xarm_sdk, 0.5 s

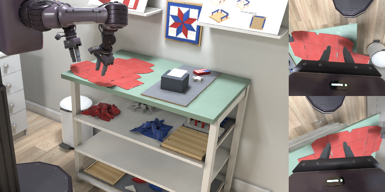R 431 -132 76, -1 33 -94, -1 94 33, 40. L 428 91 77, 0 -33 -94, -2 94 -33, 40. Base. Camera -592 -1503 730, 64 64 -42, 72 -69 4
right.set_servo_cartesian([430.9, -132.1, 75.6, 160.8, -0.3, -179.4])
right.set_gripper_position(311)
left.set_servo_cartesian([428.3, 91.2, 77.0, -160.5, -0.2, -179.1])
left.set_gripper_position(307)
base.move(0.0, 0.0, 0.0)

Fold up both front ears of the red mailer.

right.set_servo_cartesian([436.3, -193.3, 67.3, 135.8, -0.6, -179.2])
left.set_servo_cartesian([431.7, 152.9, 68.2, -135.3, -0.1, -179.2])
base.move(0.0, -0.2, 0.0)
